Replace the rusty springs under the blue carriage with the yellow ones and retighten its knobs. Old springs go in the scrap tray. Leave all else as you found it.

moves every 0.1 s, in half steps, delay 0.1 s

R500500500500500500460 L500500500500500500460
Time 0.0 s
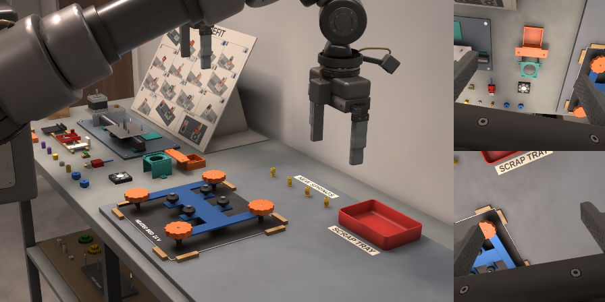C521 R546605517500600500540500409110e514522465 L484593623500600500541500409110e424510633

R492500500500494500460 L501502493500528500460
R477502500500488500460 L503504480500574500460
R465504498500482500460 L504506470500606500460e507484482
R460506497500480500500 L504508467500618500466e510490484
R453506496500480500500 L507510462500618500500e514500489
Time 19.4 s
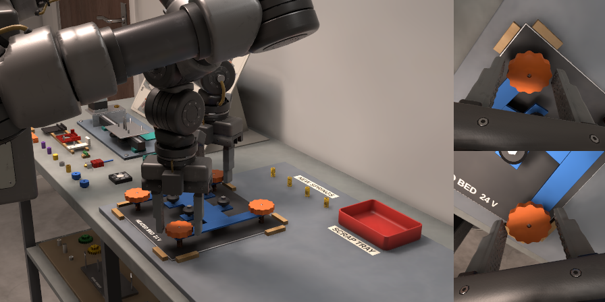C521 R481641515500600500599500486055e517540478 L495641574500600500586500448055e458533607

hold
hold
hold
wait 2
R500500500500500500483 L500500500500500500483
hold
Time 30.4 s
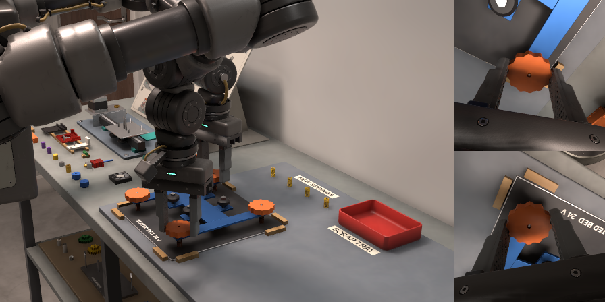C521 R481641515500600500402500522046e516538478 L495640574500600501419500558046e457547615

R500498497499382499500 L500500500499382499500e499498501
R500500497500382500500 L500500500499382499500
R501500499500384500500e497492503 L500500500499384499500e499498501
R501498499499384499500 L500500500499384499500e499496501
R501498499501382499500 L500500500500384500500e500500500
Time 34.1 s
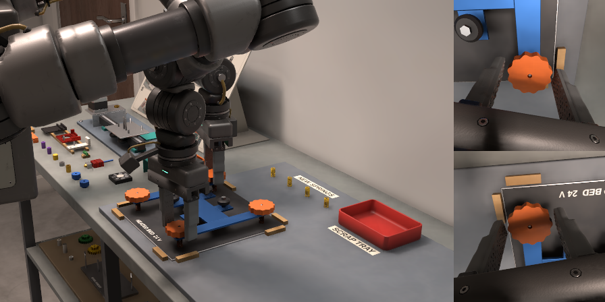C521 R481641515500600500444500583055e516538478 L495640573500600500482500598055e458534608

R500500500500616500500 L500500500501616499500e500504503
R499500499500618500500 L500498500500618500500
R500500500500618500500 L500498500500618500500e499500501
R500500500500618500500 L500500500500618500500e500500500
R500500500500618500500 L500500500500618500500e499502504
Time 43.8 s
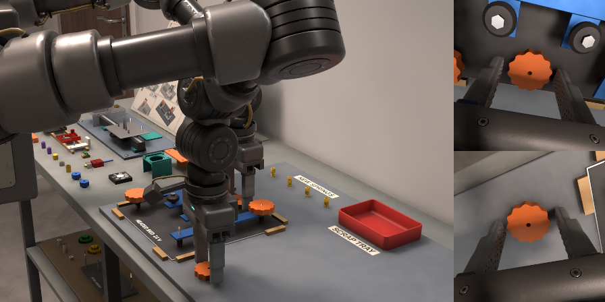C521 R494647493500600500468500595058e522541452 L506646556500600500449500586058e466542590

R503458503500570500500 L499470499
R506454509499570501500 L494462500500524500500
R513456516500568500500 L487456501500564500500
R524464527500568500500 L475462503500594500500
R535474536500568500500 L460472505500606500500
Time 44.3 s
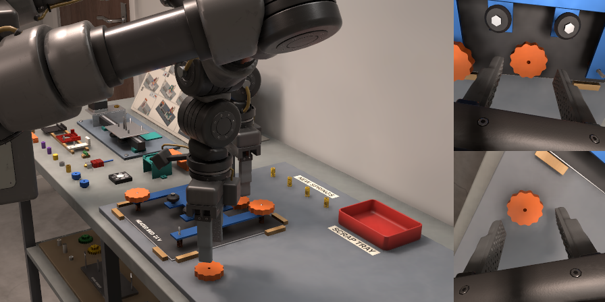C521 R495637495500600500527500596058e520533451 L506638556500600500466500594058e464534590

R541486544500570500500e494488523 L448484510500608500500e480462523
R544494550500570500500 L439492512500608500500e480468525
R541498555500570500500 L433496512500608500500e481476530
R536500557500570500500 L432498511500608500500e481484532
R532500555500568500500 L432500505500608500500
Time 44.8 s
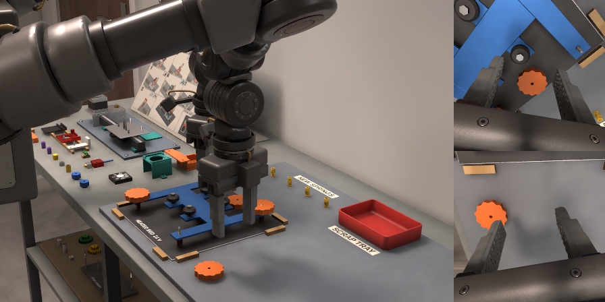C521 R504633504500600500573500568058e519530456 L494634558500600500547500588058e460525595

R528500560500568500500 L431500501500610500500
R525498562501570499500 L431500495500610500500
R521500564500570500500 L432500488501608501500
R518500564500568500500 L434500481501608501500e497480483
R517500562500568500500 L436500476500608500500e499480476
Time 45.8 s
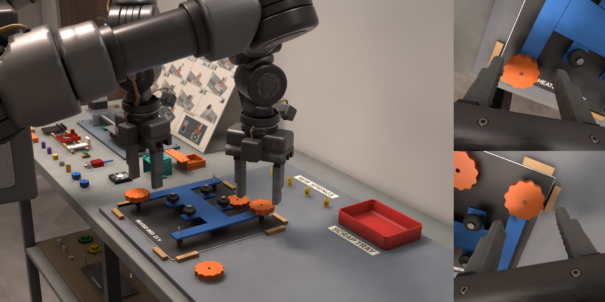C521 R516634534500600500587500451058e516539479 L462634553501600500564500423058e457517592

R503528511 L489528494501544501500
R501526501501508499500 L497526497500514500500
R500520500 L500520500e510528510
R500512500 L500514500e507524510
Le503514509
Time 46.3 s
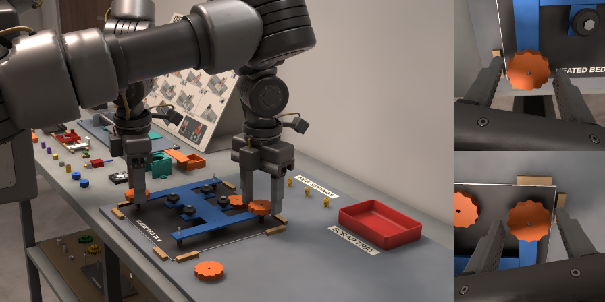C521 R517640537500600500572500431058e517545482 L458640551500600500529500404058e460523590

hold
hold
hold
R500500500500500500480 L500500500500500500480
L499500501
hold
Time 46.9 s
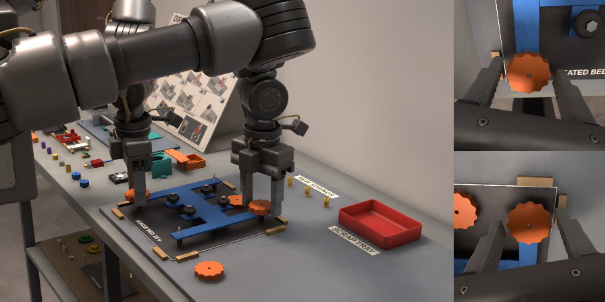C521 R517641537500600500573500431058e517546482 L459641551500600500529500404058e461524591

hold
hold
hold
R500500500500476500500e496490507 L499500499500476500500
R500500500500434500500 L499500499500432500500
R500500500500398500500 L499500499499398501500
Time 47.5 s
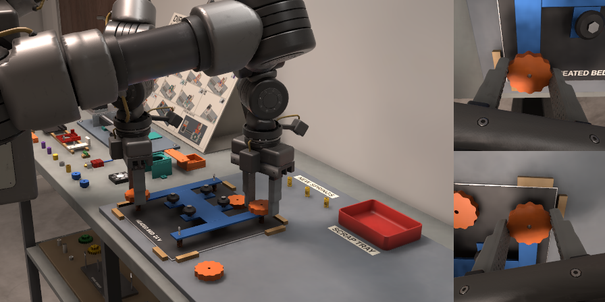C521 R517641537500600500576500435046e517545482 L458641551501600500534500406046e461524592

R500500500500384500500e490472513 L499500499499384501500e499500501
R500500500500382500500 L499500499499380501500
R500500500500384500500 L499500499499380501500
R500500500500382500500 L499500499499380501500e500500503
R500500500500382500500e491484511 L499500499499382501500
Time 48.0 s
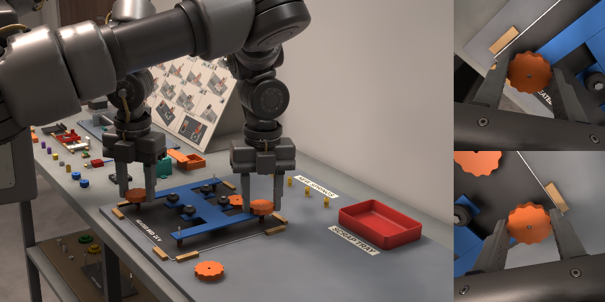C521 R517641537500600500597500523046e514539484 L458641551500600501596500473046e461525592

R500500500500382500500 L499500499499382501500
R500500500500384500500e499498501 L499500499499382501500
R500500500500382500500 L500500500497380500500
R500500500500382500500e503506497 L500500500497382500500
R500500500500382500500 L499500499499382499500
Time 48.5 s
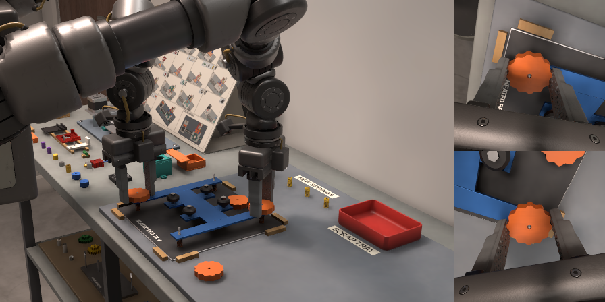C521 R517641537500600500533500595046e513536486 L458641551500600501574499568046e461525592

R500500500500384500500e501502499 L499500499499382501500e500500500
R500500500500384500500 L499500499499382501500
R500500500500382500500e501502499 L499500499499382501500
R500500500500382500500e503504497 L499500499499380501500
R500500500500384500500e503506497 L499500499497382500500
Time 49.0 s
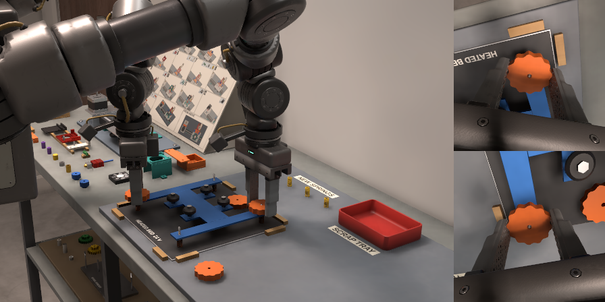C521 R517641537500600500437500577046e513536486 L458641551500600501481499598046e461526593

R500500500500382500500 L499500499497380500500
R500500500500382500500e499498501 L499500499497382500500
R500500500500382500500e503504497 L499500499497380500500
R500500500500382500500 L500500500499380499500
R500500500500384500500e500500500 L500500500499382499500e499500501
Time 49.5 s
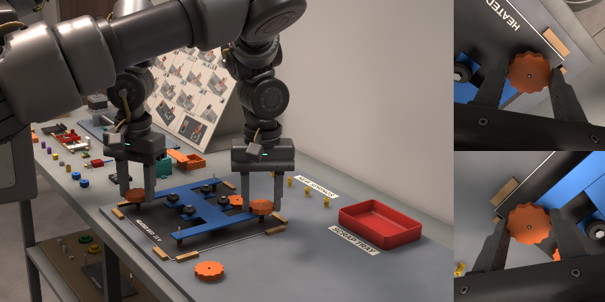C521 R517641537500600500401500488046e513537486 L458641551500600501406500535046e461527594

R500500500500384500500e500498497 L500500500499382499500
R500500500500382500500e503506497 L500500500499382499500
R500500500500380500500 L500500500499380499500
R500500500500406500500 L500500500500406500500
R500500500500450500500 L500500500500450500500
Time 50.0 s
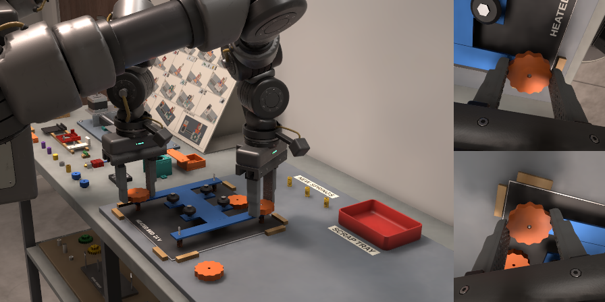C521 R517641537500600500458500409046e513536486 L458641551500600500421500438046e461527594

hold
hold
hold
R500500500500500500510 L500500500500500500510
R500500500500500500509 L500500500500500500509
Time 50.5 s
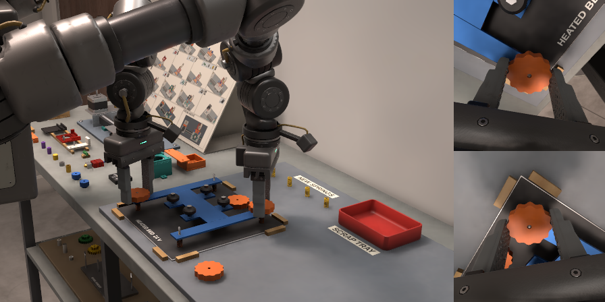C521 R517641537500600500479500402046e512535487 L458641551500600500437500423046e461528595

hold
hold
R497500500500524500500 L499500499500524500500
R497500500500568500500 L499498499500566500500e500496497
R500500500500602500500 L500498500500600500500
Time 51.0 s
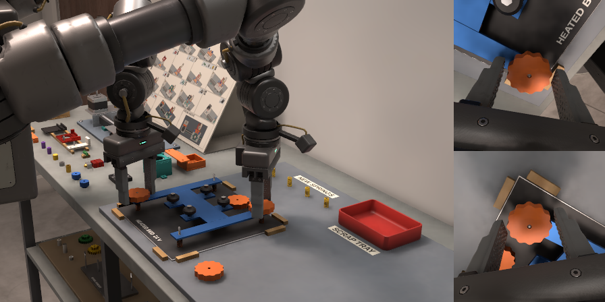C521 R517641537500600500468500405055e512535486 L458641551500600500429500430055e461528595

R501500499500616500500 L500500500500616500500e499494496
R500500500500616500500 L500502500500618500500
R500500500500616500500 L500500500500618500500
R500500500500616500500 L500498500500618500500e500496497
R500500500500618500500 L500500500499618499500
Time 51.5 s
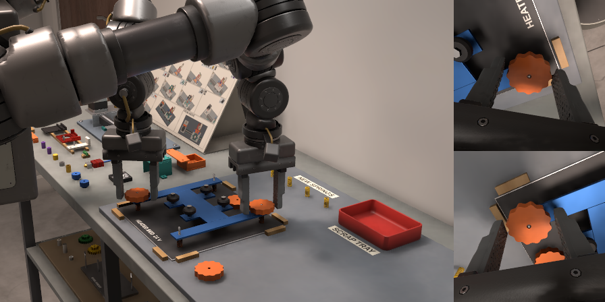C521 R517641537500600500404500473055e515542483 L458641551500600500402500520055e461527594

R500500500500618500500 L500500500500618497500
R500500500500618500500 L500500500501618499500e500496497
R500500500500616500500 L500500500501616499500
R499500499500616500500e501504499 L500500500500616500500e499494496
R499500499500616500500 L500500500500616500500
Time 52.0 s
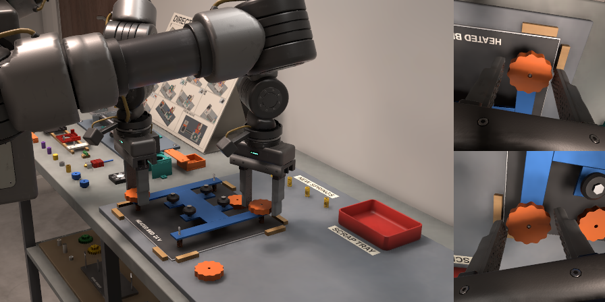C521 R517641537500600500426500568055e517549481 L459641551501600500465500594055e461526594

R499498501500616500500e497488503 L499500501500616500500
R500500500500616500500 L499500501500616500500
R500498500500616500500e497494503 L500500500500616500500e500496494
R500500500500618500500 L500500500501618499500
R501500499500616500500e497496506 L500500500501616499500
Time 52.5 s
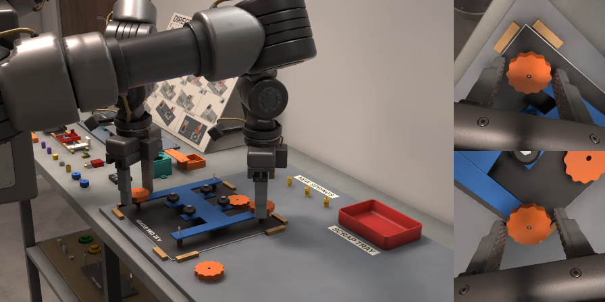C521 R517641538500600500518500598055e517548481 L459641552500600500560500580055e461526593

R500502497500616500500e499496501 L499500499500616500500
R500500500500618500500e500500500 L500498500500618500500
R499500501500618500500e500500500 L500498500500618500500
R500500500500616500500 L500500500500616500500
R499500499500616500500e499498501 L500500500500616500500e500498497
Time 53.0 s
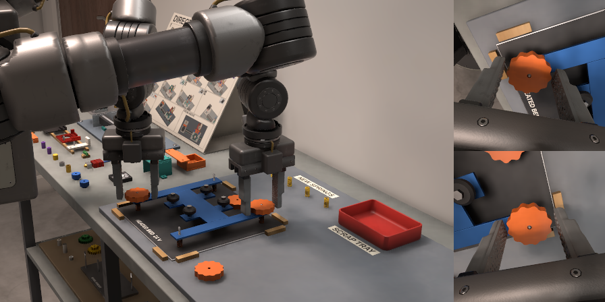C521 R517641537500600500593500537055e517548481 L458641551500600500600500491055e461525592

R499500499500616500500 L500500500500616500500
R500498500500616500500e499492501 L500500500500616500500
R500500500501616501500 L500500500500616500500
R501498501501594501500 L500500500501594499500e500496494
R500500500500552500500 L500500500501552499500
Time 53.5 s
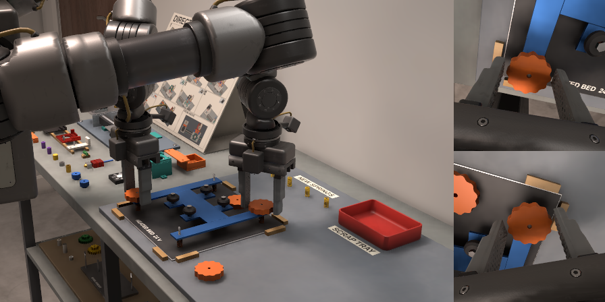C521 R517641537500600500582500443055e517548481 L459641551500600500548500412055e461525592

L499500499500516500500
hold
hold
hold
hold
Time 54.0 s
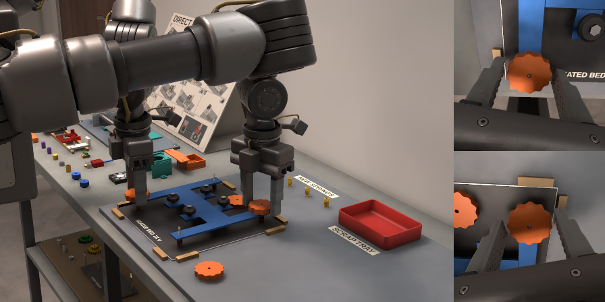C521 R517641537500600500574500433055e518550481 L458641551500600500535500406055e461524592

R499500499500500500483 L500500500500500500483
hold
R500500500
hold
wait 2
R500500500500476500500e497486503 L500500500500476500500
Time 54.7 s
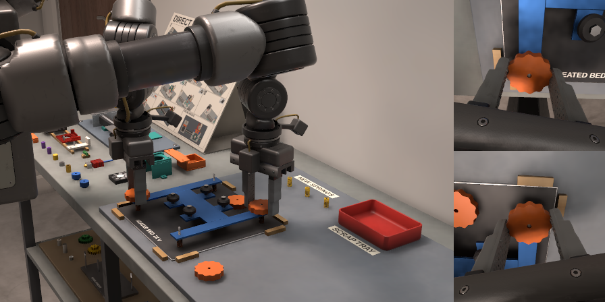C521 R517641537500600500574500433046e518550481 L458641551500600500535500406046e461525592

R500500500500434500500 L500500500500432500490
R500500500500398500500 L500500500500398500500e500500500
R500500500500386500500 L500500500500386500500
R499500501499384501500 L500500500500384500500
R499500501499384501500e491472511 L500500500500384500500e500500503
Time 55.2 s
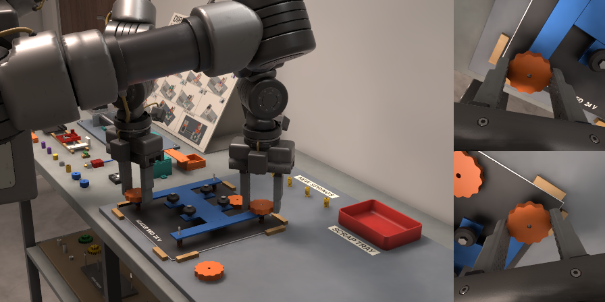C521 R517641537500600500599500485046e517546482 L458641551500600500581500442046e461525592

R499500501500382500500 L500500500500384500500
R499500501500382500500 L500500500499384501500e500498500
R499500501500382500500 L500500500497382500500
R499500501500384500500e487472513 L500500500500382500500
R497500500500382500500 L500500500500382500500
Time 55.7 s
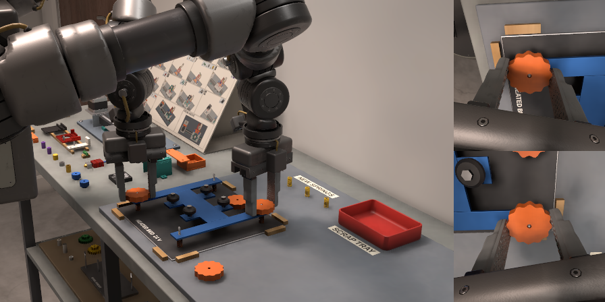C521 R517641537500600500566500575046e514539484 L458641551500600500593500537046e461525592

R497500500500382500500e494488506 L500500500499382499500
R497500500500382500500e501504499 L500500500499382499500
R497500500500384500500 L500500500499384501500
R497500500500384500500e500502500 L500500500499384501500e500500503
R497500500500384500500 L500500500499384499500
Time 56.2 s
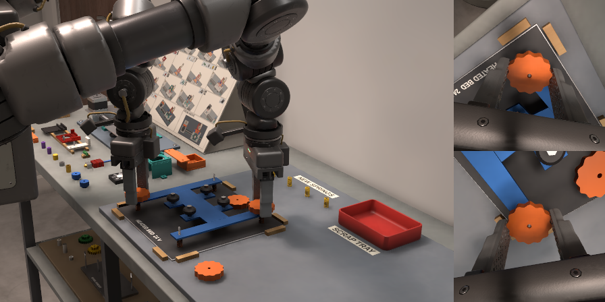C521 R517641537500600500471500596046e513536486 L458641551500600501518499598046e461526593

R499500499500384500500e501502499 L500500500499382499500
R499500499500382500500e500502500 L500500500499380499500
R499500499500384500500e503506497 L500500500499384499500
R499500499500384500500 L500500500499384499500
R499500499500384500500e501502499 L500500500499382499500e500502506
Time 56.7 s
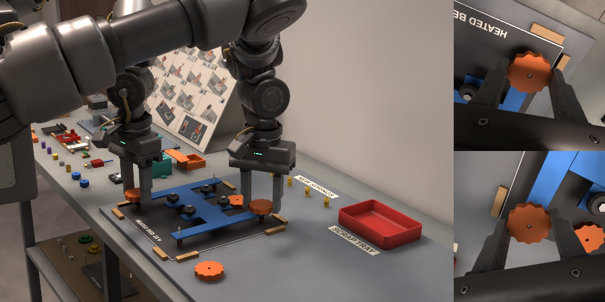C521 R517641538500600500404500527046e513536486 L458641551500600501427499568046e461526593

R499500499500384500500e503506497 L500500500499382499500
R499500499500382500500e503506497 L500500500499382499500
R499500499500382500500e500500500 L500500500499382499500
R499500499500382500500e500498500 L500500500499382499500
R500500500500382500500 L500500500499382499500
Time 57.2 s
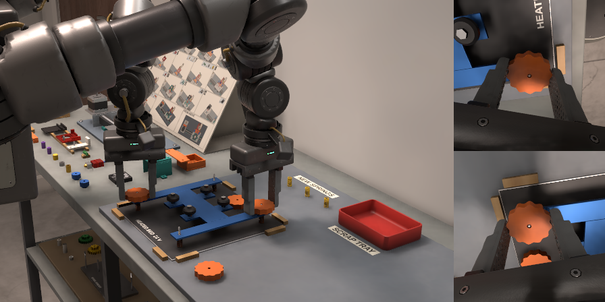C521 R517641538500600500425500433046e513536486 L458641551500600500403500474046e461527594

R501500499500408500500 L500500500499408499500
R500500500500450500500 L500500500499450499500
hold
L500500500500498500500
hold
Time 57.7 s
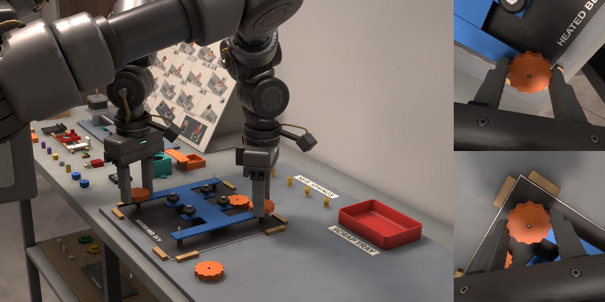C521 R517641537500600500479500402046e512534487 L458641551500600500437500422046e461528595

R501500499500500500490
hold
R500500500500500500510 L500500500500500500510
hold
R500500500
hold
R500500500500508500500 L500500500500508500500
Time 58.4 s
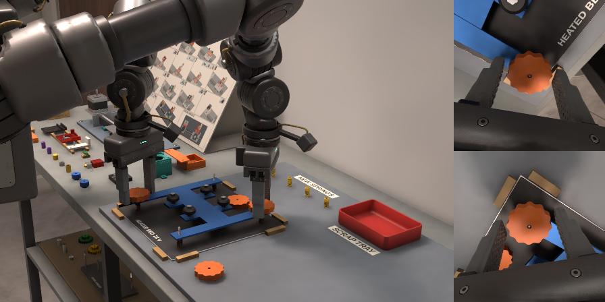C521 R517641537500600500479500402056e512534487 L458641551500600500437500422056e461528595

R500500500500544500500 L499500499500544500500e499492493
R500500500500586500500 L499500499500586500500
R500500500500610500500 L500498500501612499500
R500500500500616500500 L500498500501616499500
R500500500500618500500 L500500500500618500500e500496497
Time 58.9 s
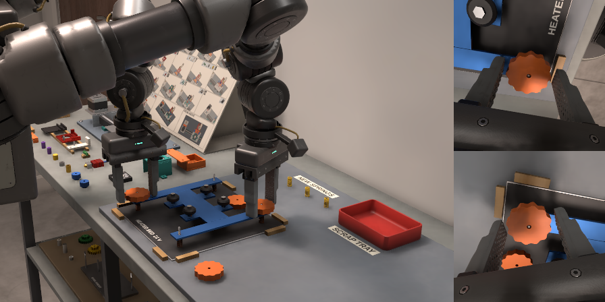C521 R517641537500600500436500423056e514538485 L458641551500600500408500460056e461527594

R500500500500618500500 L500500500500616500500
R499500499500616500500 L500500500500616500500
R500500500500616500500 L500500500500618500500e500498497
R499500501500616500500 L500500500500618500500
R499500501499616499500 L500500500501616499500
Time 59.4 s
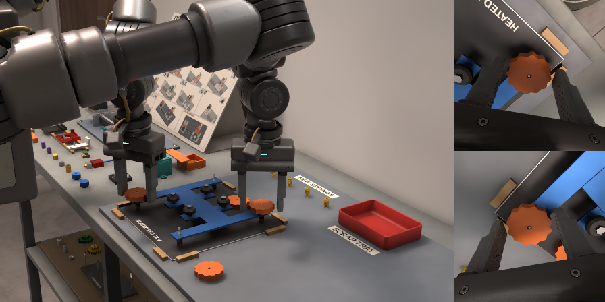C521 R517641537499600500401499514056e516545482 L458641551500600500418500557056e461527594

R500500500499616499500e503514497 L500500500501616499500e500496494
R500500500500616500500e500500500 L500500500500616500500
R500500500500618500500 L500500500500616500500
R499500499500616500500e500500500 L500500500500616500500
R500500500500618500500e500500500 L500500500500618500500
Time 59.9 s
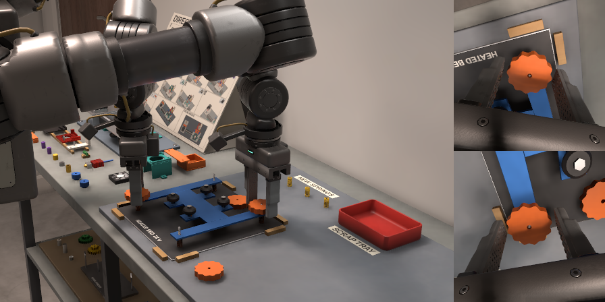C521 R517641537500600500458500591056e517548481 L459641551500600500503500600056e461526593

R500498500500618500500e497490503 L500500500500618500500
R500500500500616500500 L500500500500616500500
R500500500500618500500e500500500 L497500500500618500500e499494496
R500500500500618500500e500500500 L500498500500618500500
R500498500500616500500e499492501 L500498500500618500500
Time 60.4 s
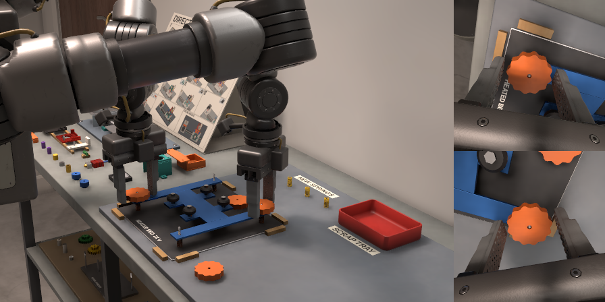C521 R517641537500600500555500584056e517548481 L458641551500600500586500551056e461526593

R499500499500616500500e500500500 L500500500500618500500
R500500500500616500500e501506499 L500500500500616500500
R500500500500618500500e500500500 L500500500500618500500
R500500500500618500500e500500500 L500500500500616500500
R499500499500618500500e499494501 L500500500500616500500
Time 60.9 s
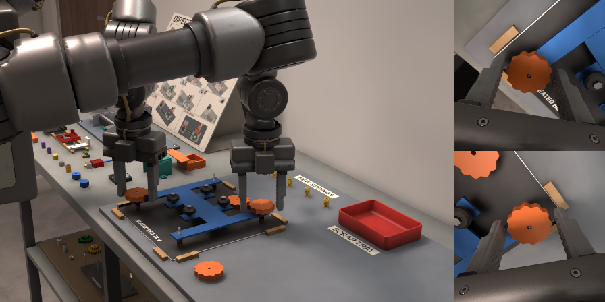C521 R517641537500600500600500499056e517548481 L459641551500600500589500454056e461524592

R499500499500608500500 L500500500500608500500
R500498500500572500500 L500500500500572500500
L499500499500532500500
hold
hold
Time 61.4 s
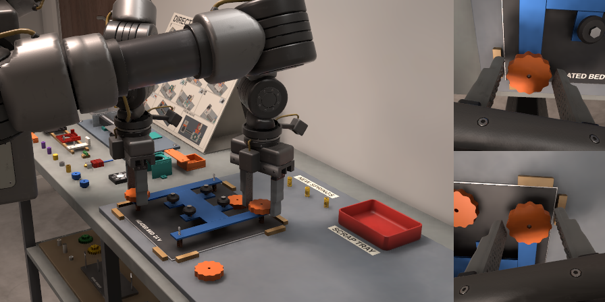C521 R517641537500600500574500433056e517549481 L459641551500600500536500407056e461524592

hold
R500500500500500500482 L499500501500500500482
R500500500
hold
hold
L500500500
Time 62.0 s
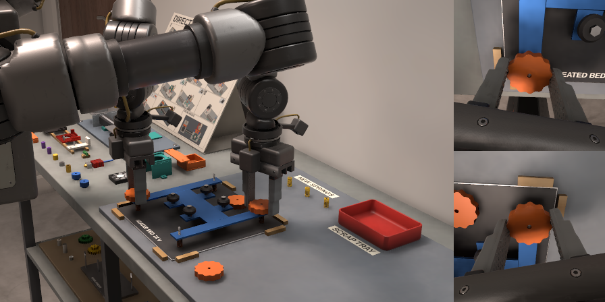C521 R517641537500600500574500433046e517549481 L458641551500600500536500407046e461524592

hold
R500500500500476500500 L500500500500476500500
R500500500500432500500e496480504 L500500500500432500500
R500500500500400500500 L500500500500400500500
R500500500500386500500 L500500500500386500500e500500500
R500500500500382500500 L500500500500382500500
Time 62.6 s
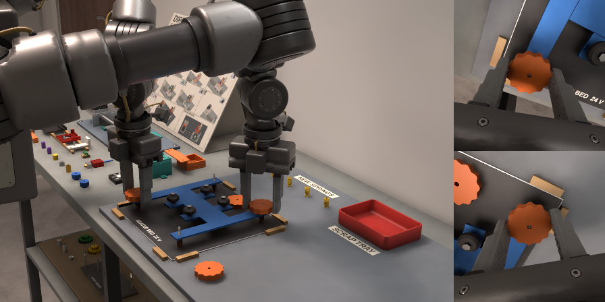C521 R517641537500600500597500474046e517546482 L458641551500600500575500433046e461525592

R500500500500382500500e490470510 L500500500500382500500
R500500500500382500500 L500500500500382500500e500500503
R500500500500384500500 L500500500500384500500
R500500500500382500500 L500500500500382500500e500498500
R500500500500384500500 L500500500500384500500
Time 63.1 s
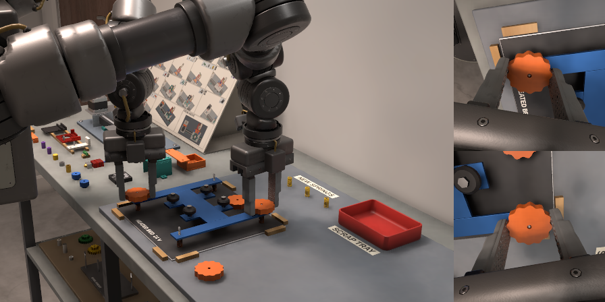C521 R517641537500600500573500569046e515540484 L458641551500600500596500528046e461525592

R500500500500384500500e493488510 L500500500499384499500
R500500500500384500500 L500500500499384499500
R500500500500382500500e500500500 L500500500500382500500e500500503
R500500500500382500500 L500500500500382500500
R500500500500384500500e501504499 L500500500500382500500e500500503
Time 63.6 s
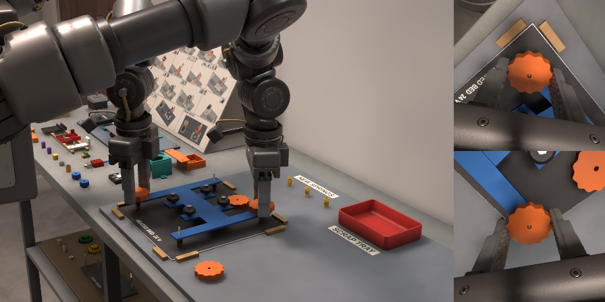C521 R517641537500600500481500598046e513536486 L459641551500600500528500596046e461526593

R500500500500382500500e501502499 L500500500499382501500
R500500500500382500500e501502499 L500500500499382501500
R500500500500382500500e500500500 L500500500499384499500
R500500500500382500500e500500500 L500500500499382499500
R500500500500382500500e500500500 L500500500499382499500
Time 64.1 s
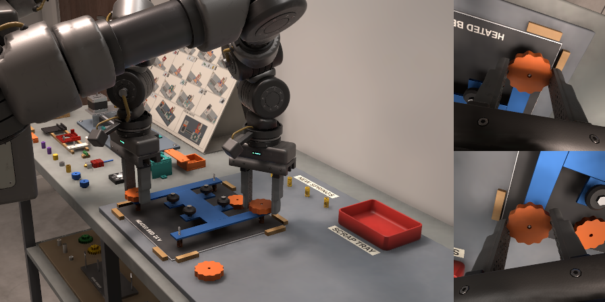C521 R517641537500600500407500536046e513536486 L458641551500600501434500575046e461526593

R500500500500384500500e500498500 L500500500499384499500
R500500500500382500500e501502499 L500500500499382499500
R500500500500382500500 L500500500499382499500
R500500500500382500500e500500497 L500500500499382499500e499502504
R500500500500384500500 L500500500499384499500
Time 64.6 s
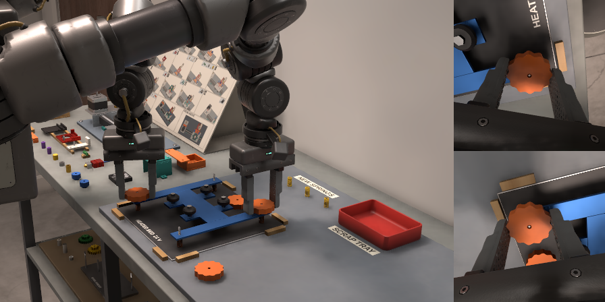C521 R517641537500600500414500449046e513536486 L458641551500600501400500494046e461527594

R500500500500384500500 L500500500499384499500
R500500500500406500500 L500500500499406499500e500500503
R500500500500448500500 L500500500499448499500
L500500500500484500500
hold
